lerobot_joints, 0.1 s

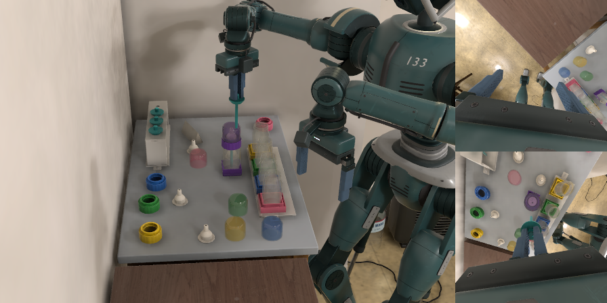R joints 92 76 -73 123 -79 106 -44, 351 -322 271, 1 0 -100, -100 -5 -1, 11. L joints 102 34 -87 90 -80 100 -122, 486 144 291, 0 0 -100, 0 -100 0, 110. Torso joints 410. Base. Camera 1238 856 962, -51 -70 -51, -81 59 0
{"right_j1.pos": 91.9, "right_j2.pos": 75.6, "right_j3.pos": -72.7, "right_j4.pos": 122.7, "right_j5.pos": -79.4, "right_j6.pos": 105.7, "right_j7.pos": -44.1, "right_grip.pos": 10, "left_j1.pos": 102.3, "left_j2.pos": 33.6, "left_j3.pos": -86.6, "left_j4.pos": 90.3, "left_j5.pos": -79.6, "left_j6.pos": 100.0, "left_j7.pos": -122.0, "left_grip.pos": 100, "t1.pos": 409.5, "forward.pos": 0.0, "left.pos": 0.0, "turn_left.pos": 0.0}

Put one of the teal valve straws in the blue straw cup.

{"right_j1.pos": 94.5, "right_j2.pos": 69.4, "right_j3.pos": -75.7, "right_j4.pos": 129.8, "right_j5.pos": -76.5, "right_j6.pos": 102.7, "right_j7.pos": -30.5, "right_grip.pos": 8, "left_j1.pos": 102.4, "left_j2.pos": 33.5, "left_j3.pos": -86.5, "left_j4.pos": 90.2, "left_j5.pos": -79.5, "left_j6.pos": 100.2, "left_j7.pos": -122.1, "left_grip.pos": 100, "t1.pos": 407.9, "forward.pos": 0.0, "left.pos": 0.2, "turn_left.pos": 0.0}
